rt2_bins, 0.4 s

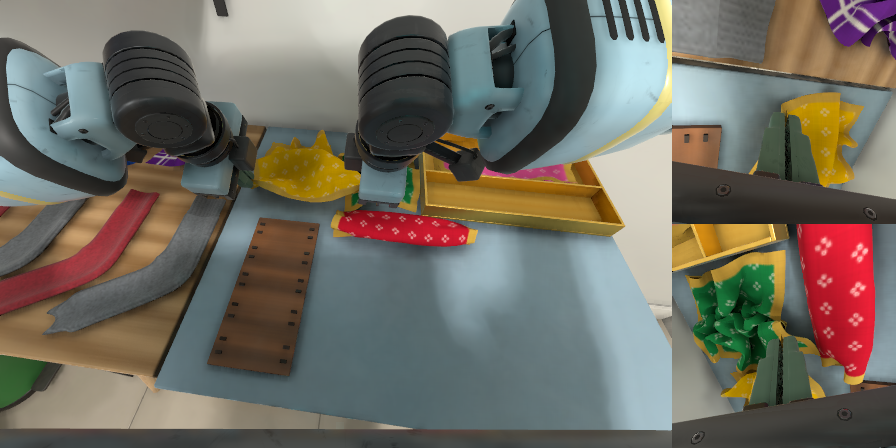R 535 -59 68, 40 -4 -91, -90 13 -41, 2. L 563 146 50, 41 -5 -91, 90 -10 42, 2. Base. Head 0 54. Camera 242 0 373, 58 0 -81, 0 -100 0

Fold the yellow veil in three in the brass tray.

0 119 120 138 122 92 131 254 117 121 146 125 92 127 255 128 128 128 128 128
